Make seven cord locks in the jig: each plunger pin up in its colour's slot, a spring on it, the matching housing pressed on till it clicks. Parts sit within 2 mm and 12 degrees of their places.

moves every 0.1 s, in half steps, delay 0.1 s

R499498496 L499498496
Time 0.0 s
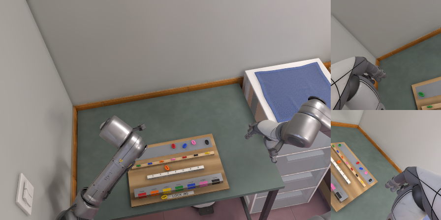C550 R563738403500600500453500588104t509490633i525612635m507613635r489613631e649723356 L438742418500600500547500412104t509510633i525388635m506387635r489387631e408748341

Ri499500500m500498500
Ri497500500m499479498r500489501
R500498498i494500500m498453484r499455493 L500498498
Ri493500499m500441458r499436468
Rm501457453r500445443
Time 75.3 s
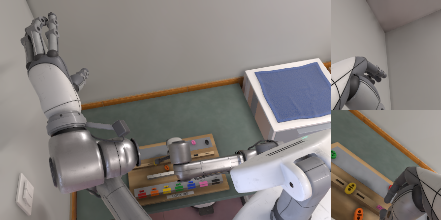C550 R485798434500600500484500599005t517536622i518567624m507547580r489543571e578761408 L446595370496517598537592486104t509510633i525388635m506387635r489387631e441685356

R501508498
R501506498
R501504498
hold
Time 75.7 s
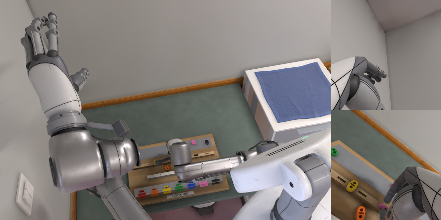C550 R485800434500600499483500599005t517536622i518567624m507547580r489543571e578762408 L446595370496517598537592486104t509510633i525388635m506387635r489387631e441685356

R501500498
Rt500502500i500497500
Rt501505500i501494500
Rt501505500
Rt501505500i501494499
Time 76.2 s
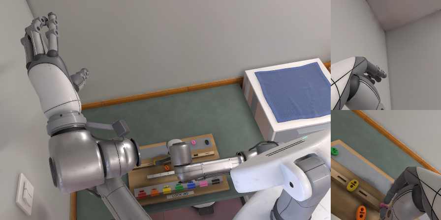C550 R485801434500600499483500599000t518540622i519563625m507547580r489543571e578762408 L446595370496517598537592486104t509510633i525388635m506387635r489387631e441685356

Rt501505500i500498499
Rt501505500
Rt500502499i500496498
R501494498t500503498i501493497m500500497r500500497
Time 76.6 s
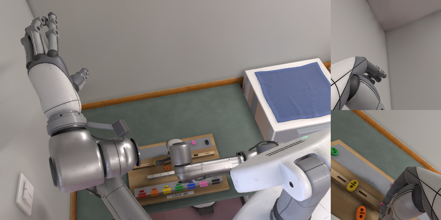C550 R485800434500600500483500599000t518544623i519562625m507547580r489543571e578762408 L446595370496517598537592486104t509510633i525388635m506387635r489387631e441685356

R501488498t500503498
R503478499t500504499i501494498m500500496r500500497
R506472496t500504499m500500497r500500497
R518474483m500500497r500500497
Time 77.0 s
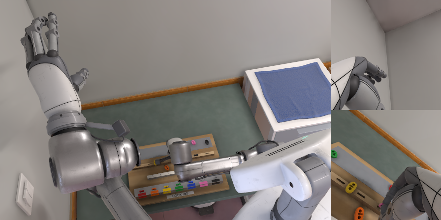C550 R486797434500600500483500599000t519544622i519559624m507547576r489543568e578761408 L446595370496517598537592486104t509510633i525388635m506387635r489387631e441685356

R533480468500502500500t500504498m500500497r500500497e519506495
R555490451501504498500t500504498m500500497r500501497e537514485
R572496434501506498500e553522472
R582500426500506500500t500504498m500501497r500501498e560524464
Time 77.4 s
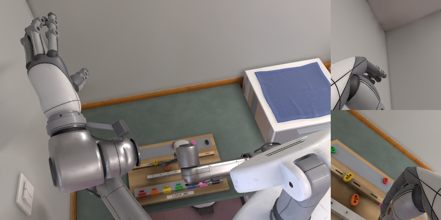C550 R496794424500600500486500599000t519544622i519559624m507547572r489544564e586764405 L446595370496517598537592486104t509510633i525388635m506387635r489387631e441685356

R584500422500506500500e563522461
R580500427r500501498e557518461
R569500437499504497500e549514466
R545502458
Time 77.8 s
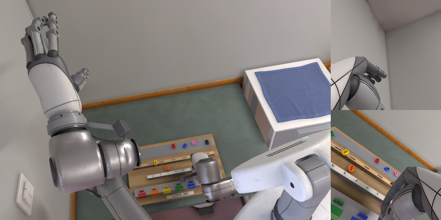C550 R512794410499600500489500599000t519544622i519559624m507548570r489545562e599768397 L446595370496517598537592486104t509510633i525388635m506387635r489387631e441685356

R525502476
hold
hold
hold
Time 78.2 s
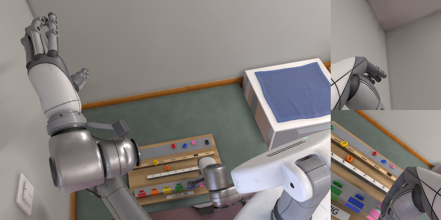C550 R515794407500600500490500599000t519544622i519559624m507548570r489545562e601769395 L446595370496517598537592486104t509510633i525388635m506387635r489387631e441685356

hold
R502504496
R502508496
R502510496
R501510498
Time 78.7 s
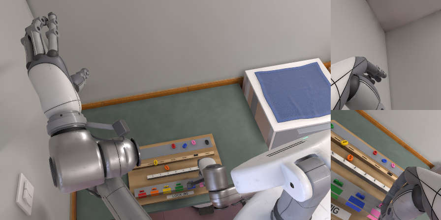C550 R515796407500600500490500599000t519544622i519559624m507548570r489545562e602769395 L446595370496517598537592486104t509510633i525388635m506387635r489387631e441685356

R501508498
R503506499
hold
R501502498
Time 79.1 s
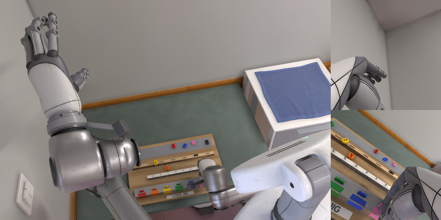C550 R516798407500600500490500599000t519544622i519559624m507548570r489545562e602769394 L446595370496517598537592486104t509510633i525388635m506387635r489387631e441685356

R500502500
hold
R499500502
R499502502
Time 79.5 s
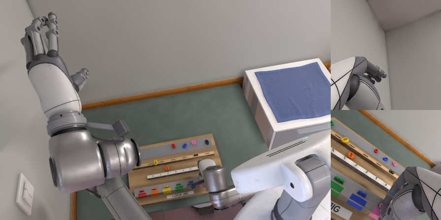C550 R515798407500600500490500599000t519544621i519559624m507548570r489545562e602769394 L446595370496517598537592486104t509510633i525388635m506387635r489387631e441685356

R500502500
R502502496
hold
R502502496
